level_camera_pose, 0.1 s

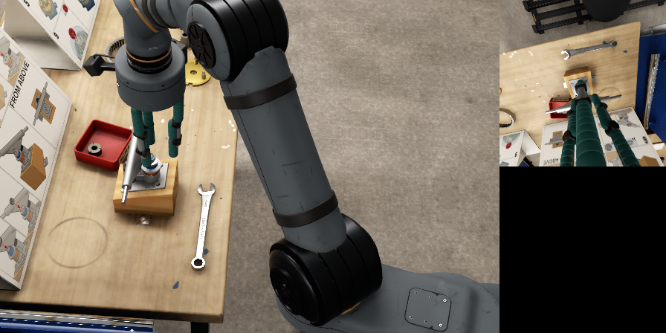R -107 931 790, 0 100 1, 46 1 -89, 38. Camera 1076, 4 77 63, 100 -5 0
R473733448500600501546501411038

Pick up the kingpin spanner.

R479733440500600501546500411041
